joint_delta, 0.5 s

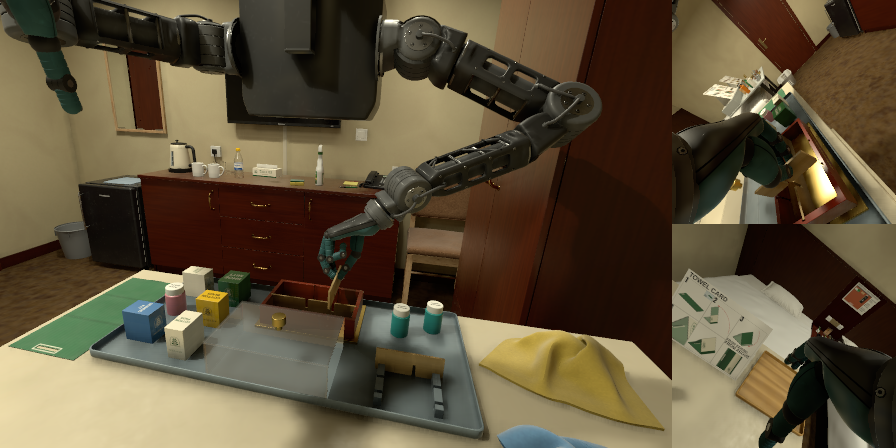R joints 90 33 -83 94 -122 79 -118, 629 -92 1212, 0 0 -100, 100 0 0, 96, tips 15 -12 123, 21 106 124, 4 106 125, -13 107 122. L joints 16 70 -72 132 51 -26 -36, 246 130 904, 19 -10 -98, 0 99 -10, 0, tips 15 -40 123, 24 -54 125, 7 -54 125, -11 -44 55. Torso joints 489. Camera 862 239 1204, -94 -18 -30, -20 98 4

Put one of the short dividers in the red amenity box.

L522480485467568490459500t500484493i498508497m498508496r500500500
